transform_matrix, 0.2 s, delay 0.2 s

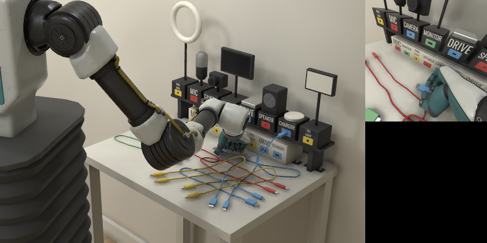R 485 -420 5, 12 39 -91, 95 -31 -1, 3, tips 19 33 107, 18 59 109, 6 43 70, -10 40 62, -21 40 56. Base. Camera -1067 -713 809, 88 24 -41, 26 -96 1
matrix: 0.284 0.951 0.119 0.485 0.870 -0.308 0.385 -0.420 0.403 -0.006 -0.915 0.005; gripper: 0.003; thumb: 0.019 0.033 0.107; index: 0.018 0.059 0.109; middle: 0.006 0.043 0.070; ring: -0.010 0.040 0.062; little: -0.021 0.040 0.056
base: 0.000 0.000 0.000

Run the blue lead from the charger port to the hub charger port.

matrix: 0.442 0.875 0.196 0.476 0.793 -0.484 0.371 -0.425 0.420 -0.009 -0.908 0.030; gripper: 0.000; thumb: 0.019 0.045 0.100; index: 0.021 0.046 0.101; middle: 0.006 0.043 0.065; ring: -0.009 0.041 0.057; little: -0.021 0.040 0.053
